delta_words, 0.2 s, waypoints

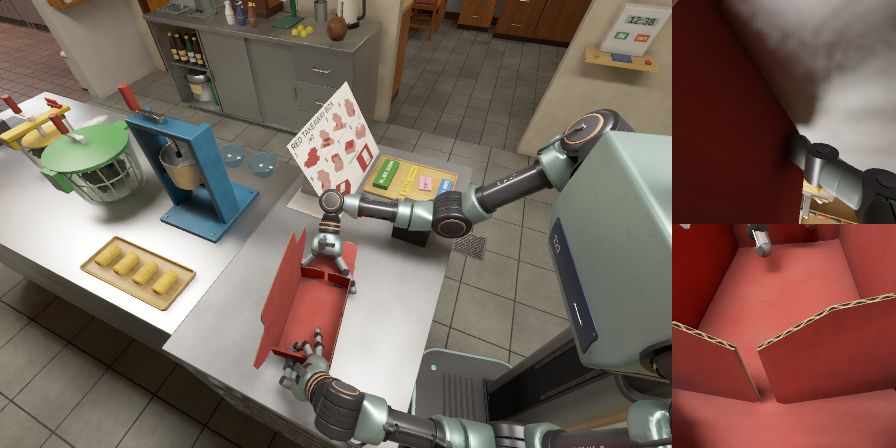R -48 771 427, -13 59 -80, -99 0 17, 126, tips 0 -86 139, 12 84 141, -12 82 142. L -111 765 237, -46 68 57, -61 21 -76, 38, tips 0 9 143, 12 -83 143, -12 -9 145. Base. Camera 796, -1 76 65, 100 1 0

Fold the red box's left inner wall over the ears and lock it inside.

R left 1 down 1 near 1 close 1t500502501i500500500m500500500 L right 1 down 13 tipaway 0 close 15t500494498i500499500m500504498 B500500500
